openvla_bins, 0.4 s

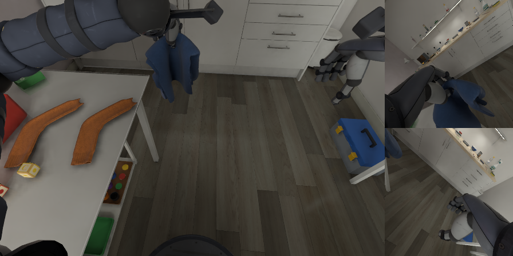R 308 -92 413, 0 62 79, 1 -79 62, 60, tips 15 9 125, 21 84 125, 4 84 125, -13 84 122, -28 87 109. L -53 -220 480, 0 28 96, -1 96 -28, 0, tips 18 -46 121, 31 -58 125, 3 -60 126, -13 -53 122, -27 -54 109. Base. Head 6 52. Camera 532, 0 -61 -79

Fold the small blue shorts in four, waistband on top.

127 127 129 128 128 128 161 128 128 128 128 128 128 128 128 128 128 128 128 128 128 128 127 128 128 128 128 128 0 128 128 128 128 128 128 128 128 128 128 128 128 128 128 128 128 128 119 128 128
